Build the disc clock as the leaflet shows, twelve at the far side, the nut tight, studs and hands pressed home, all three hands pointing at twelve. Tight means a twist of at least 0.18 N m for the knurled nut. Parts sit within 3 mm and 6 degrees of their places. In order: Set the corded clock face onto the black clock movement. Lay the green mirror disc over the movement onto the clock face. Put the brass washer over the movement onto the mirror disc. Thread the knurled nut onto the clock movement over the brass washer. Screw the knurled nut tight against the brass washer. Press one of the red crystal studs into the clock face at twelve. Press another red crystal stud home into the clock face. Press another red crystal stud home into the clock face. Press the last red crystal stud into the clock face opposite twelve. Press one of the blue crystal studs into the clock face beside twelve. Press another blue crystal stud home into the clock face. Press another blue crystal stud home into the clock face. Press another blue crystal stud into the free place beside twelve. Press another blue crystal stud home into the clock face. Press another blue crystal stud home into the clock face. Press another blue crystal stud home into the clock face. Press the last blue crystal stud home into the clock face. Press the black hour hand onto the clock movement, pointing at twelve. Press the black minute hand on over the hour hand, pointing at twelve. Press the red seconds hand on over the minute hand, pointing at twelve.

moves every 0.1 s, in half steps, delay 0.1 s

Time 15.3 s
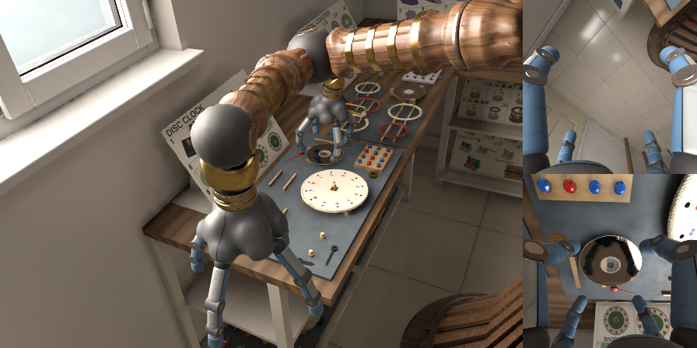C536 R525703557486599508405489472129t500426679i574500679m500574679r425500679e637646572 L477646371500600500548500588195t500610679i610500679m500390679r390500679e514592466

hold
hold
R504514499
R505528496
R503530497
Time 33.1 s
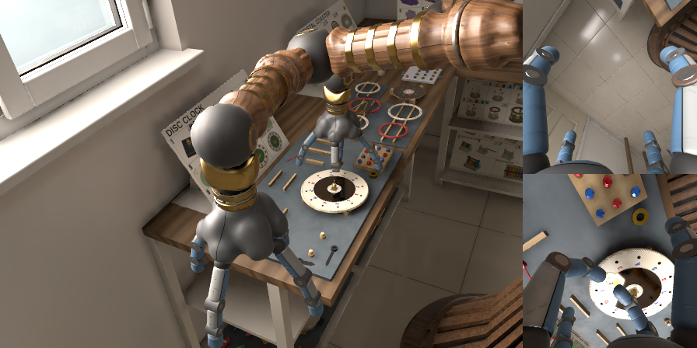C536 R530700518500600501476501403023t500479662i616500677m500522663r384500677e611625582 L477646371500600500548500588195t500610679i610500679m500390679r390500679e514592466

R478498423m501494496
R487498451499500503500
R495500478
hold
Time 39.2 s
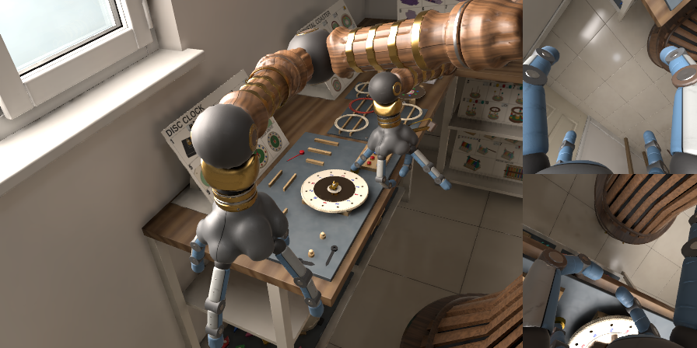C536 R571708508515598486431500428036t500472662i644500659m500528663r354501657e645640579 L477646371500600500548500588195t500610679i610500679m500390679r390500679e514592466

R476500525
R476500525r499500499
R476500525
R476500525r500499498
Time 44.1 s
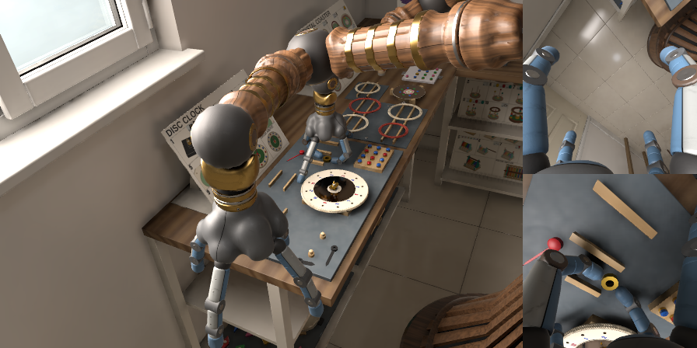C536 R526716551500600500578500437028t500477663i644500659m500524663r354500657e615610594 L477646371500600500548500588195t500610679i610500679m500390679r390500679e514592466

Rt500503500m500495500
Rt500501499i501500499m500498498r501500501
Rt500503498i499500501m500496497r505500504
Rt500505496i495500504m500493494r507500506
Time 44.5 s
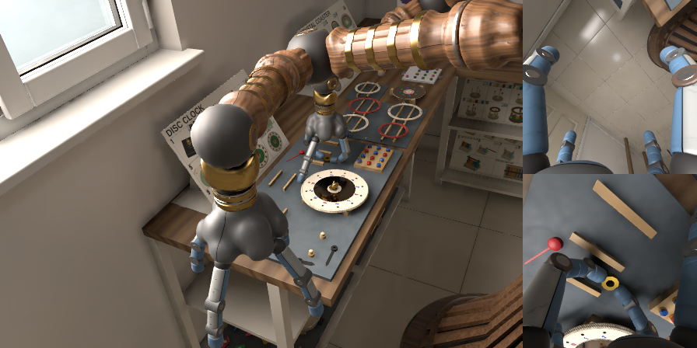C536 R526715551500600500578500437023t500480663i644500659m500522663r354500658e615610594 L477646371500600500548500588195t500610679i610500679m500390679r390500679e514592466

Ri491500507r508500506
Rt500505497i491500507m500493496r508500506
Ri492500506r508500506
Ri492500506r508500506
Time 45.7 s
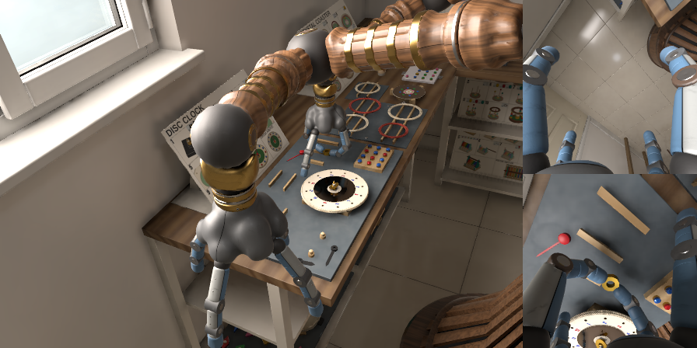C536 R526707550500600500579500438021t500481662i629500671m500522662r375500672e615606596 L477646371500600500548500588195t500610679i610500679m500390679r390500679e514592466

R498476378500422500500e425472479
R500492371500420500500
R499498375500422500500
R501500385499430498500
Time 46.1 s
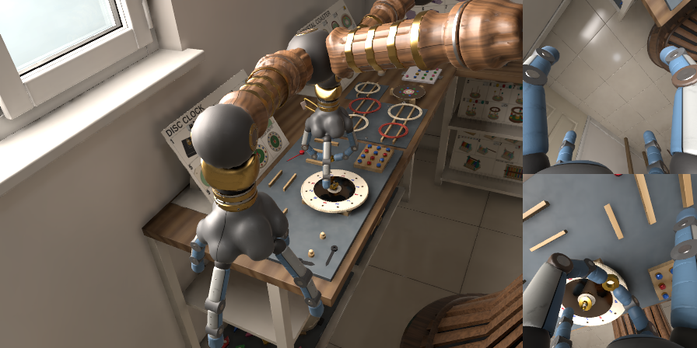C536 R526701527499600501599501488021t500481662i629500671m500521662r384500676e601599592 L477646371500600500548500588195t500610679i610500679m500390679r390500679e514592466

R501498416499448498500
R502498445498466501500
R503498475498484501500
hold
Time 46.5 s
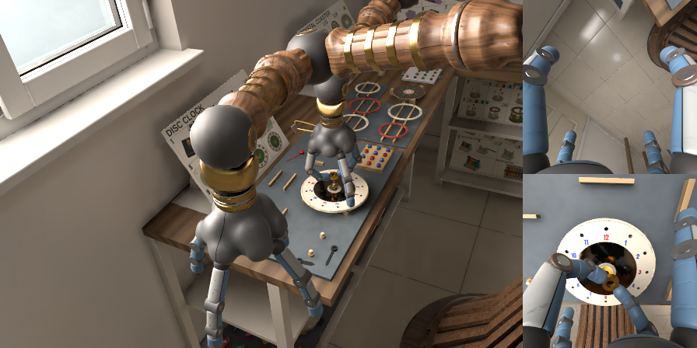C536 R526701507500600501596500530021t500481662i629500671m500521662r384500676e588598584 L477646371500600500548500588195t500610679i610500679m500390679r390500679e514592466

hold
hold
hold
hold
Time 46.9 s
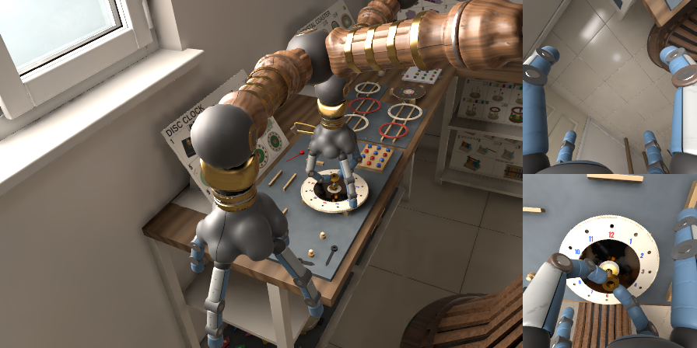C536 R526701507500600500595500531021t500481662i629500671m500521662r384500676e588598584 L477646371500600500548500588195t500610679i610500679m500390679r390500679e514592466

R501502497500486500500
R499506496500470500500
R499510496500460500500
R499512498500458500500
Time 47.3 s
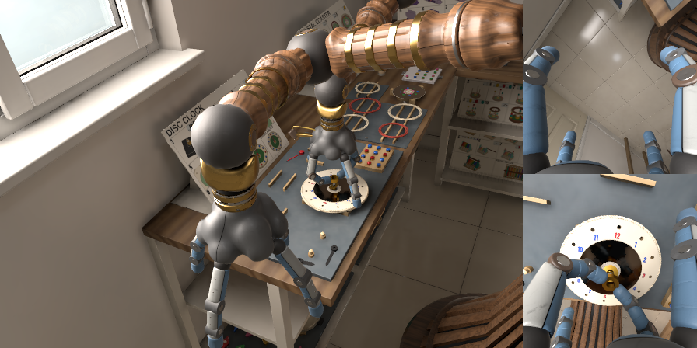C536 R526702506500600500589500545021t500481662i629500671m500521662r384500676e587597583 L477646371500600500548500588195t500610679i610500679m500390679r390500679e514592466

R499516498501470502500
R502518499501484502500
R504514499500494500500
R502510499
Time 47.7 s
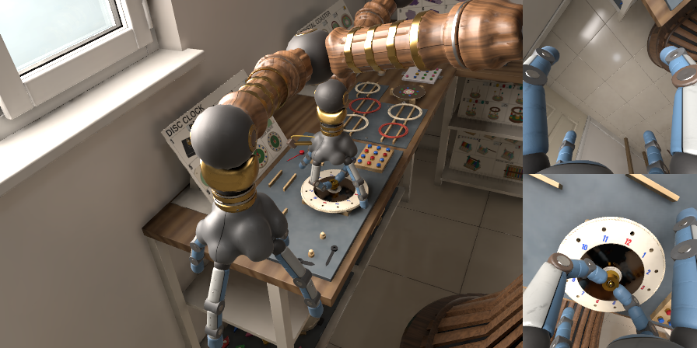C536 R526706506500600501579500562021t500481662i629500671m500521662r384500676e585596582 L477646371500600500548500588195t500610679i610500679m500390679r390500679e514592466

hold
Rm499494497r501500501
hold
hold
R502504499
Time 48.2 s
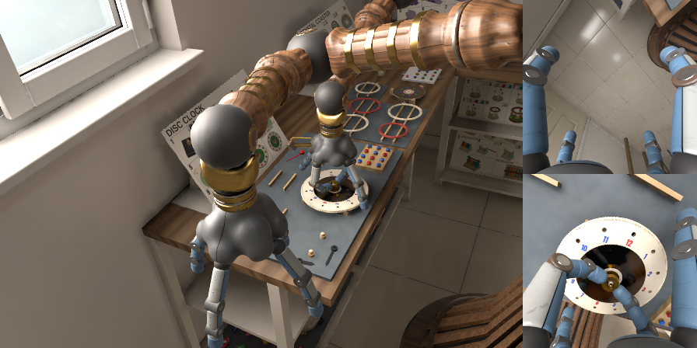C536 R525707506500600500579500562020t500481662i629500671m500521662r384500677e584597582 L477646371500600500548500588195t500610679i610500679m500390679r390500679e514592466

R502508499500506500500
R503508501498542501500
R503506501498582501500
R504504499500600500500m498496499e526550496
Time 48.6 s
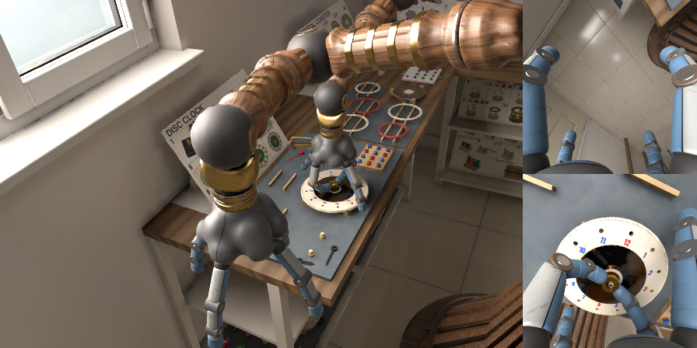C536 R525707506500600500586500551020t500481662i629500671m501521660r385500677e586599582 L477646371500600500548500588195t500610679i610500679m500390679r390500679e514592466

R502504499501604502500
R502500499501604502500m498493496
R503498497500604500500
R503500497500604500500
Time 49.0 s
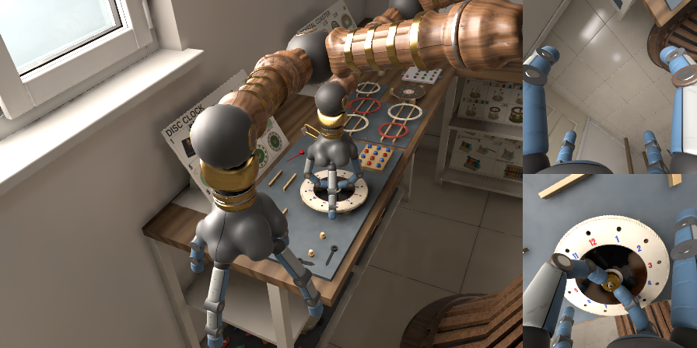C536 R526708506499600500597501477020t500482661i629500671m500522662r385500677e593610581 L477646371500600500548500588195t500610679i610500679m500390679r390500679e514592466

R501500497500606500500
R501500497500608500500e529556475
R501500497500608500500
R501500497500608500500
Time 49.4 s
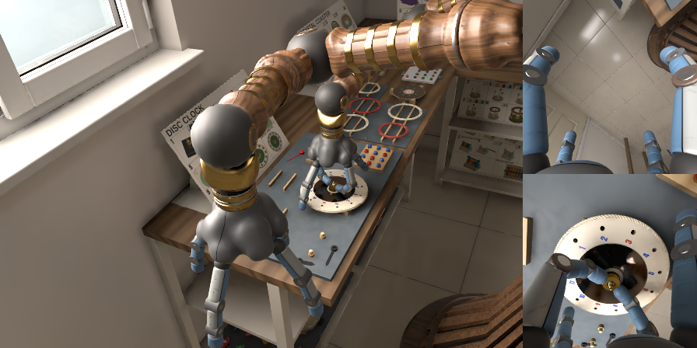C536 R526708506500600500542500409020t500482662i629500671m501521662r385500677e603626576 L477646371500600500548500588195t500610679i610500679m500390679r390500679e514592466

R503500497500608500500
R501500497502608499500
R501500497502608499500
R500500496500608500500e527558448
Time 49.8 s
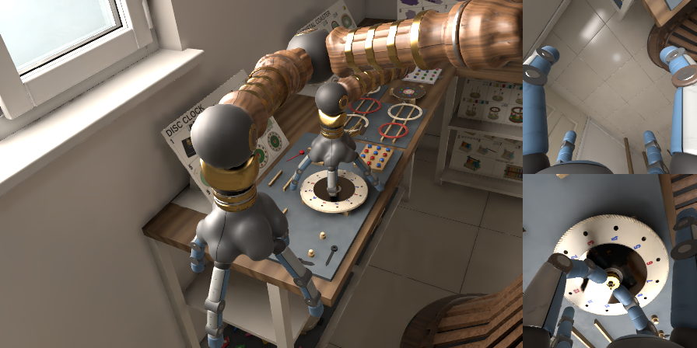C536 R526708506500600500472500404020t500481662i629500671m501521662r385500677e609637570 L477646371500600500548500588195t500610679i610500679m500390679r390500679e514592466

R500500496500608500500
R500500496500608500500
R501500497501610502500
R499500498503610501500m498496498e520546432
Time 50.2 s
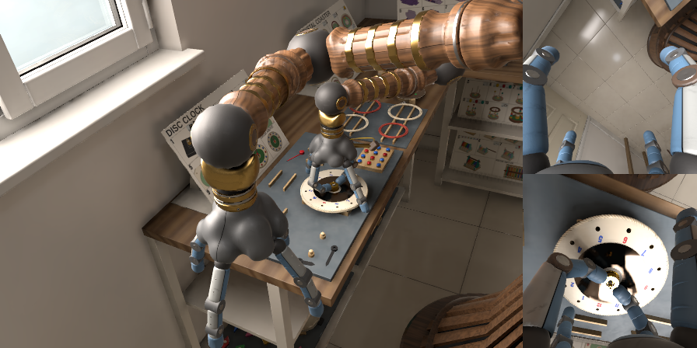C536 R526708506500600499411500455020t500480662i629500671m500520662r385500677e616650557 L477646371500600500548500588195t500610679i610500679m500390679r390500679e514592466

R499500498502608499500
R499500498500608500500
R499500498501608502500m500496497e512534435
R500500500503608501500
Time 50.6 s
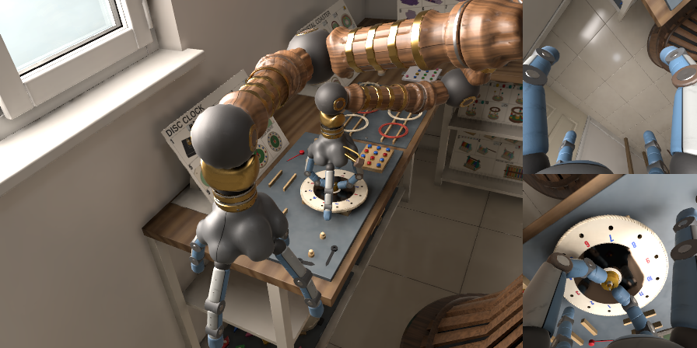C536 R526708506500600499406500535020t500480662i629500671m498520662r385500677e621660542 L477646371500600500548500588195t500610679i610500679m500390679r390500679e514592466

R500500500502608499500t500506496m501495497
R500500500500608500500e503516449
R500500500501608502500m501495497
R500500500503606501500
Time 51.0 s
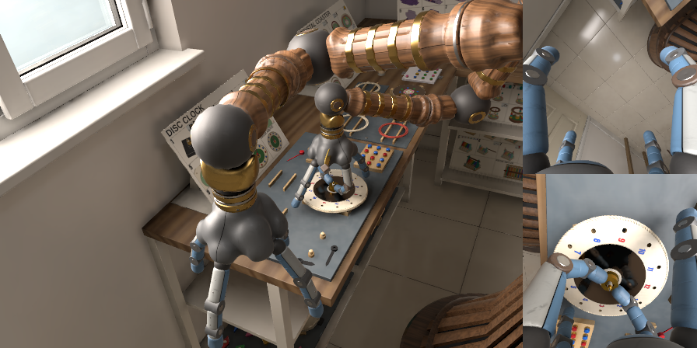C536 R526708506500600499471501596020t500481662i629500671m498521662r385500677e624666526 L477646371500600500548500588195t500610679i610500679m500390679r390500679e514592466

R502500499502604499500e498506473
R503500501500604500500
R501498502501602502500
R503498501501578502500t500502499m500497499
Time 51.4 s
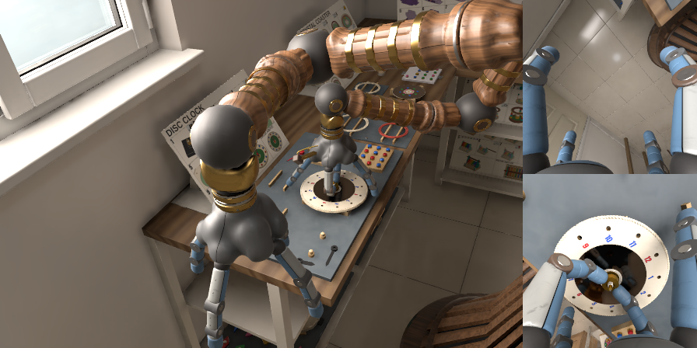C536 R526708506500600500539500592020t500482661i629500671m499521662r385500677e625667521 L477646371500600500548500588195t500610679i610500679m500390679r390500679e514592466

R503500501500538500500t500500499m500499500
R503500501500510500500t500499500m500501500
Rt500498500m499502500
Rt500498500m499503500
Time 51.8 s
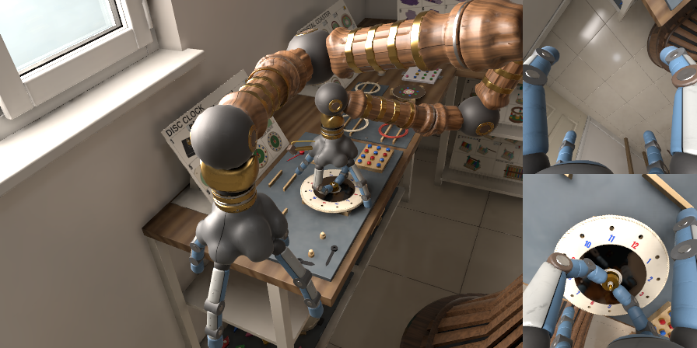C536 R526708506500600500570500571022t500480662i629500671m499522663r385500677e625668518 L477646371500600500548500588195t500610679i610500679m500390679r390500679e514592466

Rt500498500m500503500
Rt500498500m500502500
Rt500497500i506500496m501500500r488500494
Ri511500491m501500500r483500491
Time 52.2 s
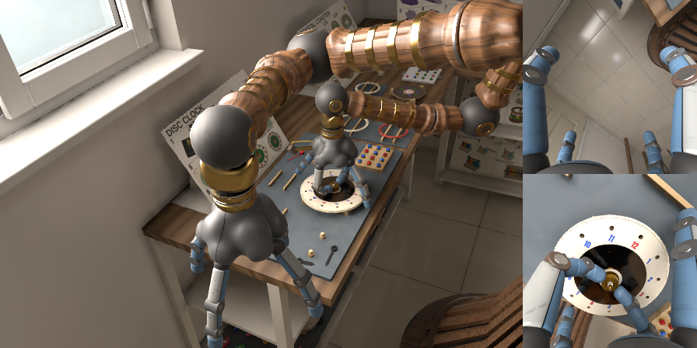C536 R526708506500600500570500572027t500478662i629500671m499525663r385500677e625668518 L477646371500600500548500588195t500610679i610500679m500390679r390500679e514592466

R503498501t500498501i511500491r483500490
Ri509500493r484500489
Ri508500494r485500489
Ri505500496r489500491
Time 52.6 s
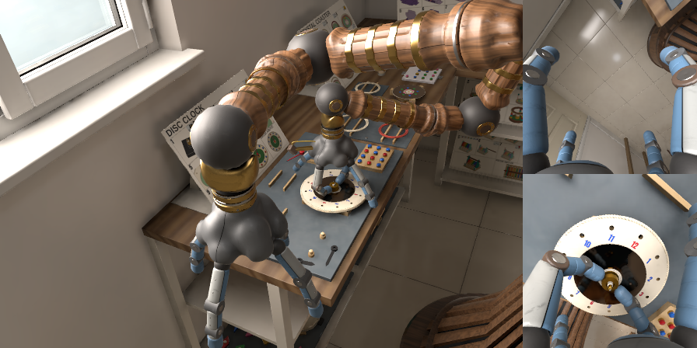C536 R526708506500600500570500572030t500475663i640500662m500525663r366500667e625668518 L477646371500600500548500588195t500610679i610500679m500390679r390500679e514592466

Rr494500495
R503500501500494500500i502500498
R503500501500460500500e494496517
R503498501500422500500
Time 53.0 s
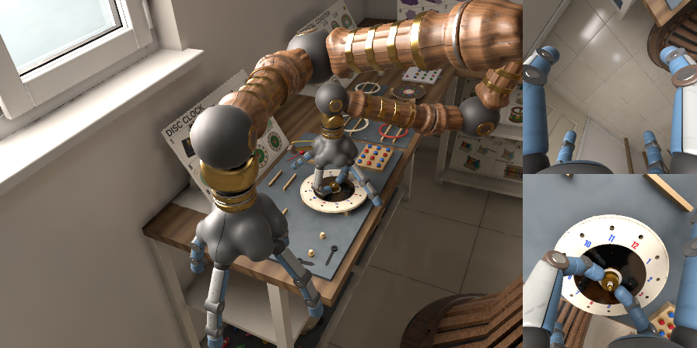C536 R526708506500600500568500573030t500475663i645500659m500525663r355500658e625668518 L477646371500600500548500588195t500610679i610500679m500390679r390500679e514592466

R503498501500402500500i502500498
R504498499500398500500e494490533
R503498501500396500500i503500497
R501498502500394500500e491486547
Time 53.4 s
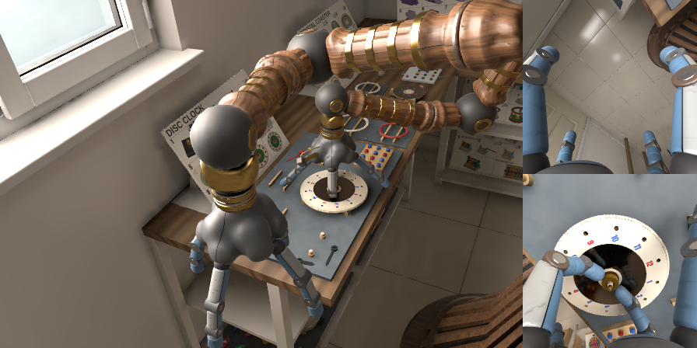C536 R526708506500600500507500600030t500475663i644500660m500525663r354500658e625667523 L477646371500600500548500588195t500610679i610500679m500390679r390500679e514592466

R502500499500392500500
R503500501500392500500e488480556
R503498501500392500500
R503498501500390500500e483468569
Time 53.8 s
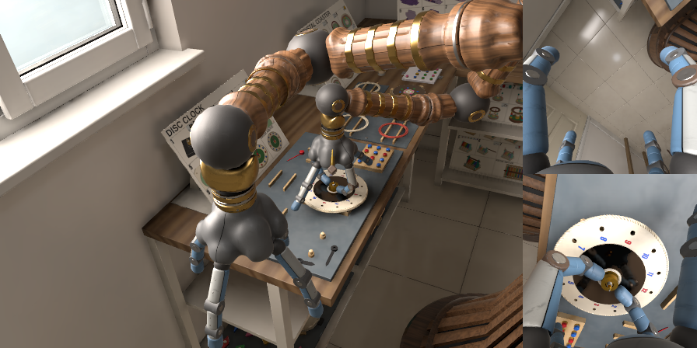C536 R526708506499600501425499566030t500475663i644500660m500525663r354500658e623663537 L477646371500600500548500588195t500610679i610500679m500390679r390500679e514592466

R503498501499388498500
R501498502499388498500
R502498499499388498500e470450577
R502498499497388499500
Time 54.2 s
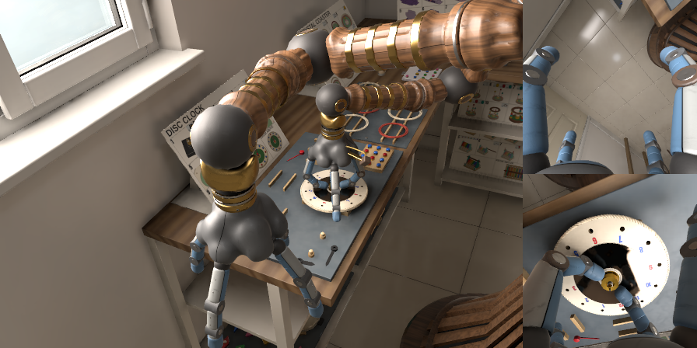C536 R526708506500600501400500496030t500475663i644500660m500525663r354500658e619656548 L477646371500600500548500588195t500610679i610500679m500390679r390500679e514592466

R501498502497388499500
R503498501500386500500
R502496499500388500500e462434561
R502496499499390498500
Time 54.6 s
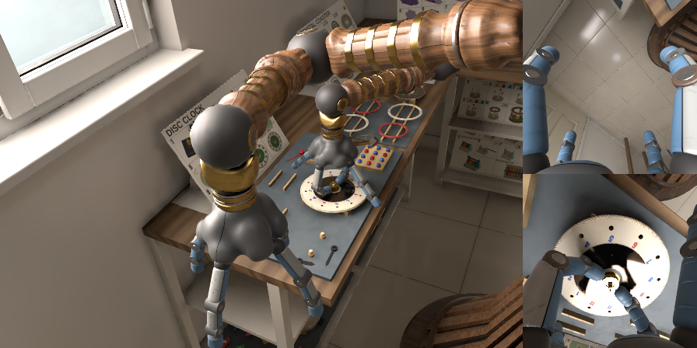C536 R526708506500600501447501415030t500475663i644500660m500525663r354500658e611640567 L477646371500600500548500588195t500610679i610500679m500390679r390500679e514592466

R500498500497392499500
R502498499497392499500
R503498501500394500500
R502498499500394500500
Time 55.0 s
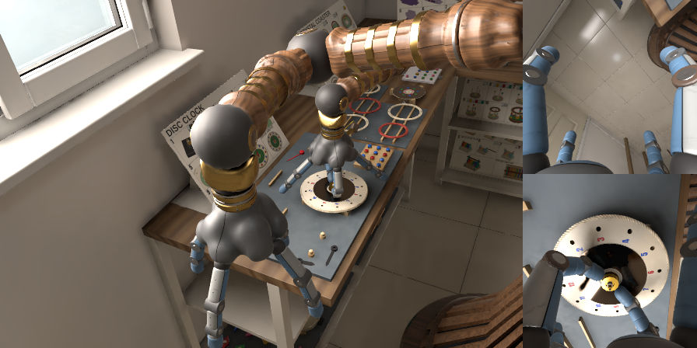C536 R526708506500600500517500401030t500475663i644500660m500525663r354500658e604630574 L477646371500600500548500588195t500610679i610500679m500390679r390500679e514592466

R502498499498392501500
R500496500498394501500
R502496499500398500500e459436516
R502498499500398500500
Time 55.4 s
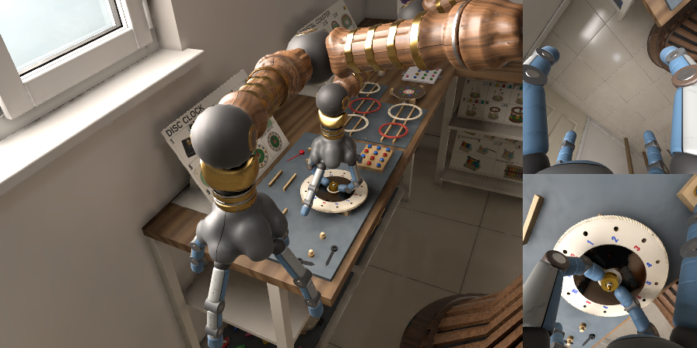C536 R526708506499600500584501445030t500475663i644500660m500525663r354500658e597617580 L477646371500600500548500588195t500610679i610500679m500390679r390500679e514592466

R503498501499398498500i502500498
R502498499499398498500t500505500m500495500
R500498500500398500500
R502498499500416500500t500505500i503500497m500495500
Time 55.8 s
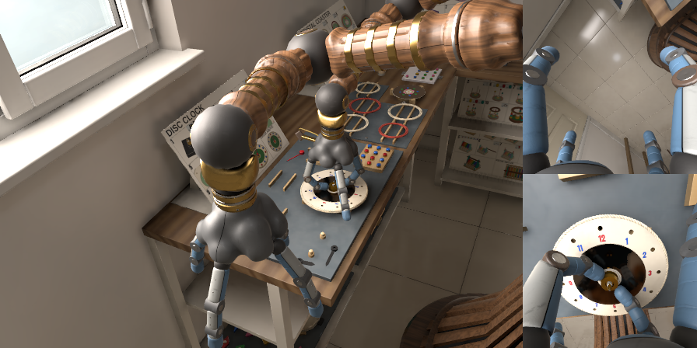C536 R526708506500600500598500520028t500476663i643500660m500524663r354500658e589603582 L477646371500600500548500588195t500610679i610500679m500390679r390500679e514592466

R503498501498458501500t500501499m501499499
R502498499498490501500t500502497i502500498m501496496r503500502
R503498501t500504496i498500502m501493494r507500506
Ri494500505r508500506
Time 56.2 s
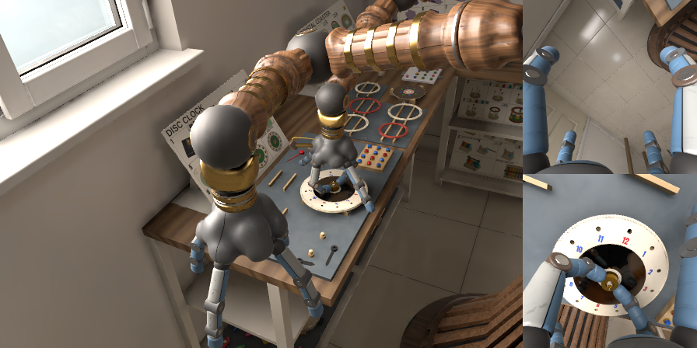C536 R526708506500600500583500556023t500479663i642500661m500522663r355500659e586598582 L477646371500600500548500588195t500610679i610500679m500390679r390500679e514592466

R502498499500520500500t500504497i492500506m500493496r508500506
R502498499500560500500i492500506r508500506
R502498499500592500500i494500504r508500505
R502498499500602500500t500504498i494500504r508500505
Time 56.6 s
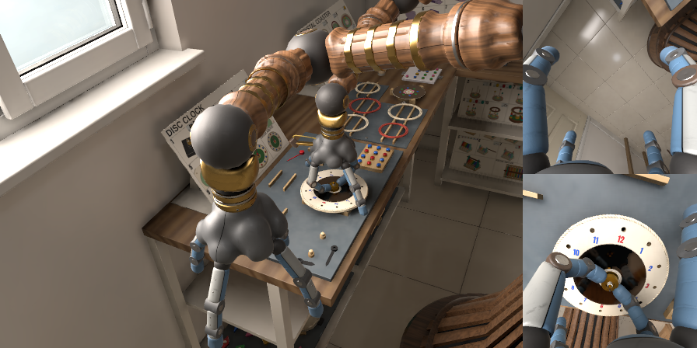C536 R526708506500600500593500538022t500480662i634500668m500521662r365500666e588601582 L477646371500600500548500588195t500610679i610500679m500390679r390500679e514592466

R502498499500602500500i495500503r508500505e527550491
R502498499500602500500i494500503m499493496r508500505
R502498499502602499500t500505497i495500503r509500505
R502498499502604499500i495500503r509500504
